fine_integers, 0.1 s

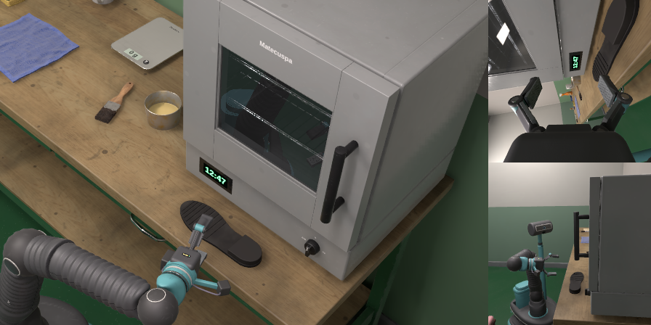R 538 -133 951, 49 86 -17, -11 -13 -99, 96. Camera 405 -1101 2202, 14 68 -72, 99 -14 6
53815,-13254,95076,-16856,4772,-3537,9566

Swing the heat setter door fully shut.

done
